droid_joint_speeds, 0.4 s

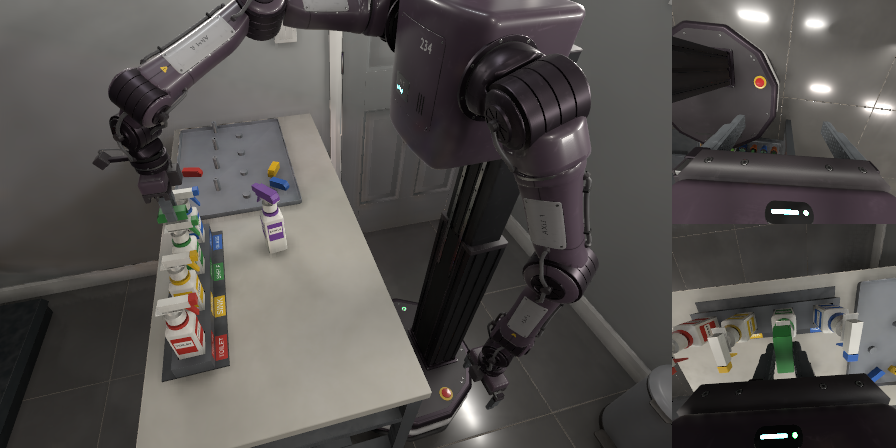R joints 99 0 -130 46 -65 34 -37, 634 -94 1081, 0 0 -100, -5 -100 0, 23. L joints -22 20 -58 34 8 -5 59, -59 281 568, -1 0 -100, 0 100 0, 110. Torso joints 903. Base. Camera 453 595 1625, -20 -70 -69, -96 28 0

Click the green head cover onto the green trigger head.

[-0.08, -0.05, -0.04, -0.10, 0.01, 0.02, 0.00, 1.00, 0.00, 0.00, 0.00, 0.00, 0.00, 0.00, 0.00, 0.00, 0.000, 0.000, 0.000, 0.000]
